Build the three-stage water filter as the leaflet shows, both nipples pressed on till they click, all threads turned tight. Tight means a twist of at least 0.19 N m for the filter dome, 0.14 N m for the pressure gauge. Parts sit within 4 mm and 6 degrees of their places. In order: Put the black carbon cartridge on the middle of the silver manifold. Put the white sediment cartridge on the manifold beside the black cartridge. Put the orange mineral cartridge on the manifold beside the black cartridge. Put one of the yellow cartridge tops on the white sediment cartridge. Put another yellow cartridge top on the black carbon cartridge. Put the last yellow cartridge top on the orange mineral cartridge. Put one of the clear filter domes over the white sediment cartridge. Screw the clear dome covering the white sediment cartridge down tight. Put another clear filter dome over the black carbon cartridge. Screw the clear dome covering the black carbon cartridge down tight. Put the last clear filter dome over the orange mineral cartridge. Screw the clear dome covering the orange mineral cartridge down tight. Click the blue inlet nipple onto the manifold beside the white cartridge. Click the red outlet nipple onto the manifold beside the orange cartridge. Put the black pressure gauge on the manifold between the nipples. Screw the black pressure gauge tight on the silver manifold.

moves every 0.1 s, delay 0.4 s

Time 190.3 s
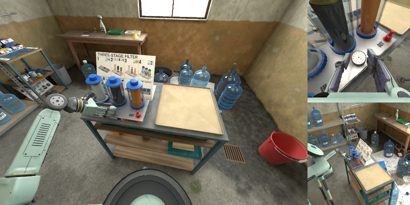C544 R436618360560563549563501422049e410601243

R502499501490499515500
R502500501489499516500
R501500501489499516500
R502500501489499516500
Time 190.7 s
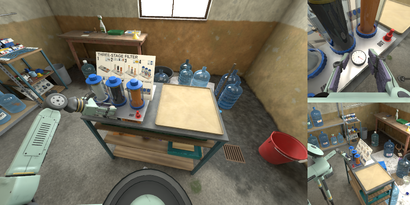C544 R436618360558566548563501422052e410600243

R501500501489499516500
R501500501488499516500
R501500501489499515500
R501500501489500516500
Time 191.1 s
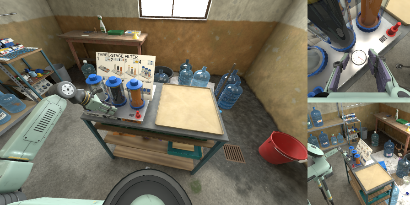C544 R436618360541583537563503422052e407585249

R502500501489500516500
R501500501490501515486
R500500500494510511500
R500500500498522506500
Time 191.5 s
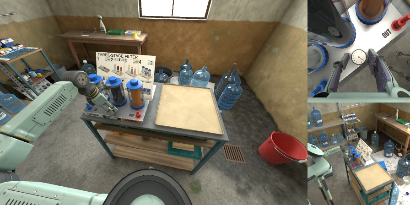C544 R437618361523594525563505423052e407571258

R500500500501536504500
R500500500501548505500
R500500500501554506500
R500500500501554506494
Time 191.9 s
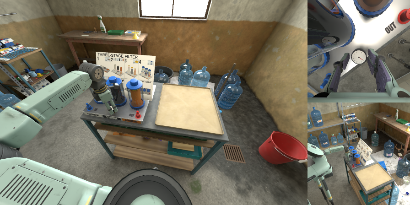C544 R437618361502599510558507419049e410561268

R500500500502555505500
R500500500502555505500
R500500500502554506500
R500500500502554506500
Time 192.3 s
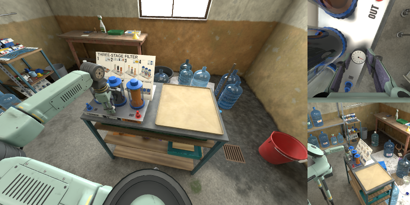C544 R437618361502600510500510400041e410563268

R500500500501555506500
R500500500500554506500
R500500500500544506500
R500501500501530505511
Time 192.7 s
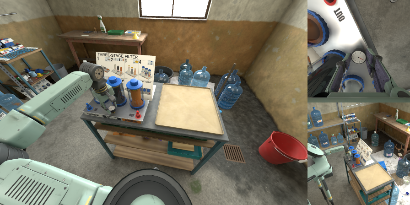C544 R437618361502599511430509429041e410566268

R500501500500508502500
R500501500499484499500
R500500501499464497500
R500500500499451496500
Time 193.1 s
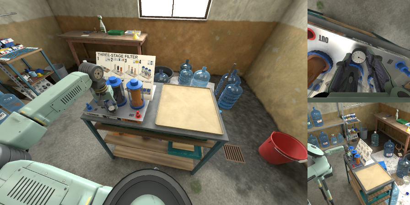C544 R437618361503599511400504492041e410568268

R500499500499447495500
R500500500499445494500
R500500500499445494500e500498499
R500500500499446494500
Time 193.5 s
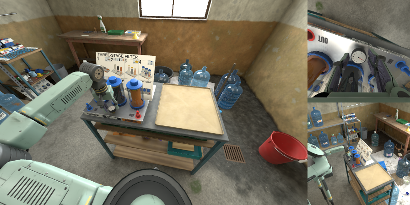C544 R437618361503599510401504488052e410567269

R500500500499445494500
R499500500499445495500
R499500500499445495500
R500500500499446494500
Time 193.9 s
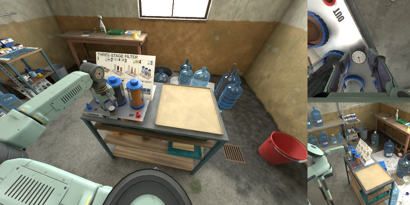C544 R437618361502599510444510418052e410565268

R501500500499455495500
R500500500500469497486
R500499500500493499500
R500500500500516501500
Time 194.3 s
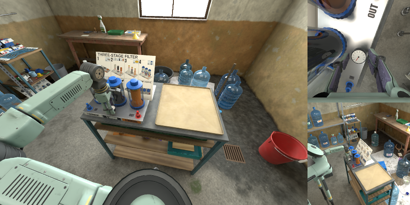C544 R437618361501599510508510401052e410563268

R500500500501536504500
R500500500501548505500
R500500500501553506500
R500501500501555506500
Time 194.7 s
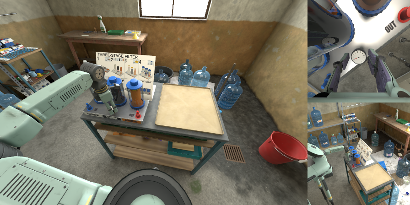C544 R437618361502599510558507419052e410561268

R500501500501555506500
R500501500501555506500
R500501500501554506495
R500501500501555506500
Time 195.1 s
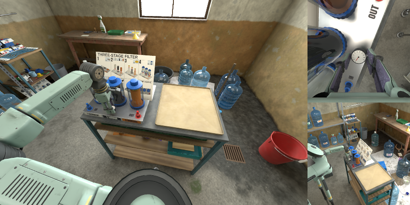C544 R437618361502599510510510401044e410563268

R500501500500554506500
R500501500500553506500
R500501500500545506500
R500501500501532505500
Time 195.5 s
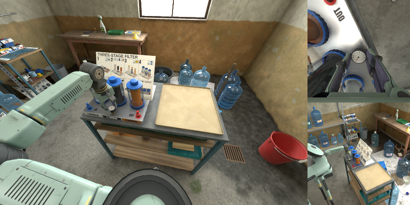C544 R437618361502599511430509429041e410566268

R500500500501518503500
hold
hold
hold
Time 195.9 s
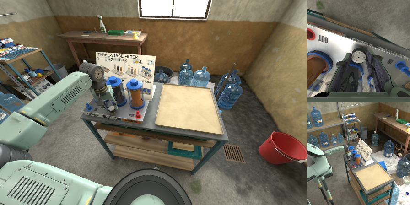C544 R437618361503599511401504487041e410568268

R500500500499489500511
R500500500499477498500
R500500500499462497500
R500500500499451495500
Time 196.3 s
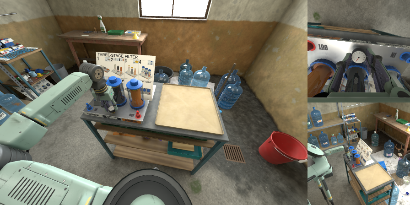C544 R437618361503599511400502509041e410568268

R500500500499447495500e500498499
R500500500499445494500
R500500500499445494500
R500500500499445494500
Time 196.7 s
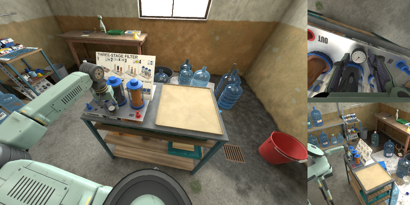C544 R437618361502599510402504479052e410567268

R499500500499444494500
R500500500499445494500
R500500500499445495500
R500500500499447495500
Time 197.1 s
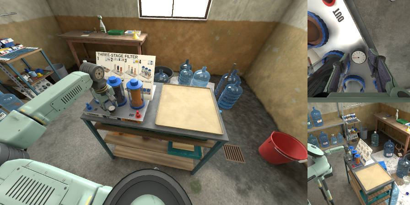C544 R437618361502599510443510418052e410566268

R500500500499455495500
R500500500500469496486
R500500500500493499500
R500500500500516502500
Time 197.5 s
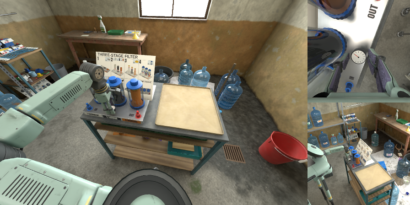C544 R437618361502599510508510401052e410563268

R500500500501538504500
R500500500501550505500
R500500500501555506500
R500500500502556506495
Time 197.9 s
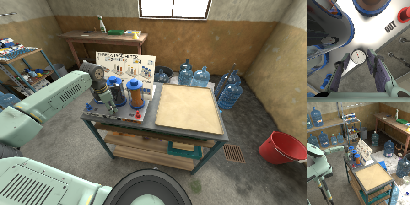C544 R437618361502599510558507419044e410561268

R500500500502558506500
R500500500502557506500
R500500500502556506500
R500500500502557506500
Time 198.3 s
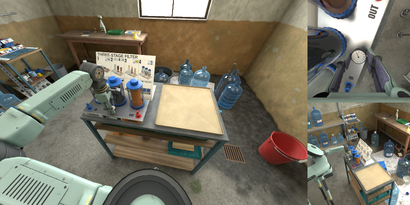C544 R437618361502600510499510400041e410563268

R500500500501557507500
R500500500501555507500
R500501500500545506500
R500501500500533504511
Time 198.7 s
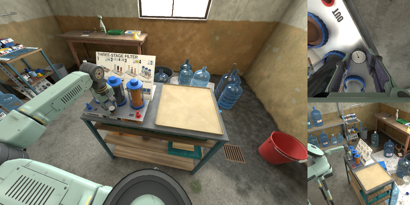C544 R437618361502599511427509432041e410566268

R500501500500508502500
R500500500500484500500
R500499500499463497500
R500500500499451495500
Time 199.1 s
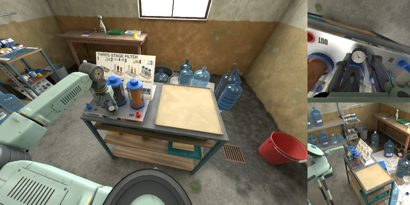C544 R437618361503599511400504492041e410568268

R500500500499444494500
R500500500499444494500e500498499
R500500500499443494500
R500501500499443494500
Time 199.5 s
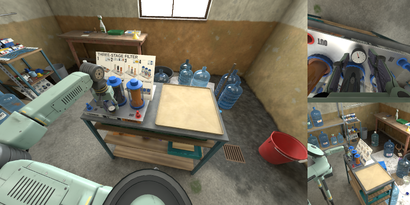C544 R437618361502599511401503486052e410567269

R500500500499445494500
R500500500499444494500
R499499500499443494500
R500500500499446494500
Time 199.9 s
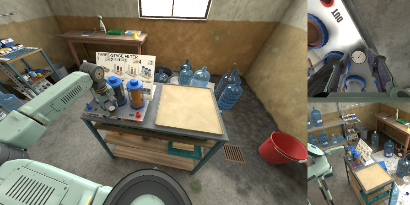C544 R437618361502599511441510420052e410566268

R500500500499454495500
R500500500499468497486
R500499500500492499500
R500500500501516502500
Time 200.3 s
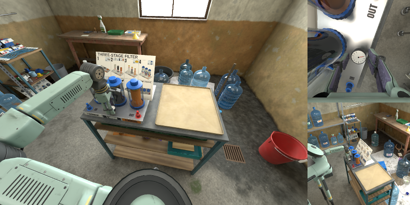C544 R437618361502599510516510402052e410563268

R500500500501537504500
R500500500501550505500
R500500500501555506500
R500500500502556506495
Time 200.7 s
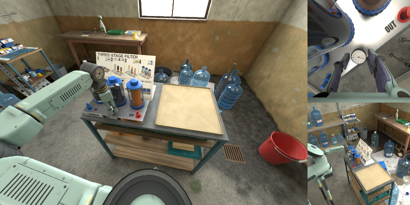C544 R437618361502599510557507418046e410561268

R500500500502557506500
R500500500502556506500
R500500500502556506500
R500501500501557506500
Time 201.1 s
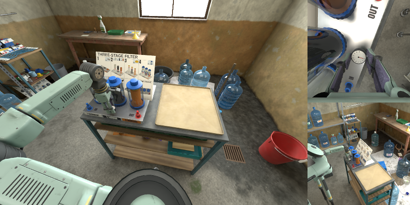C544 R437618361502599510499510400041e410563268

R500501500501556507500
R500501500501555507500
R500501500501546506500
R500500500500532505511
